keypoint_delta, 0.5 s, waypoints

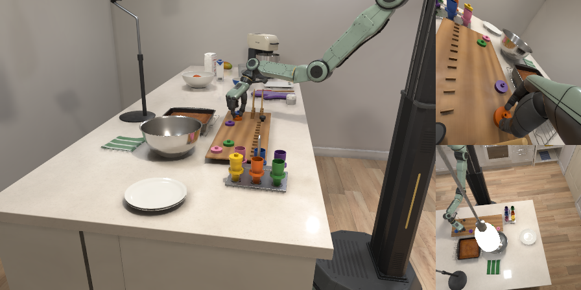R 101 526 1701, 0 100 0, -81 0 -59, 12, tips 19 34 149, 21 76 151, 8 53 78, -13 50 70. Base. Camera 588, 0 38 92, 100 0 0

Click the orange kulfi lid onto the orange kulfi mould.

R499462457491501493510501507t501511497i501491498m500500498r500501499 B500500500
